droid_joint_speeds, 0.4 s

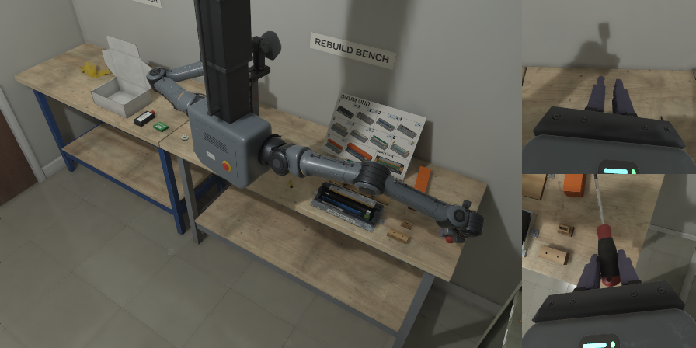R joints -14 109 -46 50 8 71 -101, 330 -810 98, 43 30 -85, 58 -82 0, 33. L joints 35 90 -20 136 -64 -24 -50, 484 380 192, 77 0 -64, 0 -100 0, 18. Torso joints 348. Base. Camera -865 -994 1316, 53 52 -67, 69 -73 -2

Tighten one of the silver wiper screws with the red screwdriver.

[0.06, 0.01, -0.07, 0.05, 0.00, -0.03, 0.00, 0.67, -0.02, 0.07, -0.02, 0.01, 0.07, 0.03, 0.00, 0.80, 0.000, -0.063, 0.052, -0.002]
